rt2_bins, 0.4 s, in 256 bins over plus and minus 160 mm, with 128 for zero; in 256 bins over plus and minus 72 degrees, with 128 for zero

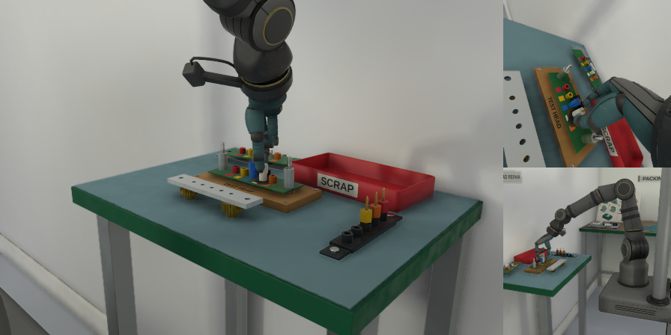R 491 66 49, 0 0 -100, 87 50 0, 12, tips 12 22 105, 13 57 105, 6 36 62. Base. Camera 39 -319 206, 72 64 -27, 67 -74 0

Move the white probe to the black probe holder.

0 128 128 127 128 128 128 219 128 129 128 128 127 128 128 128 128 128 128 128
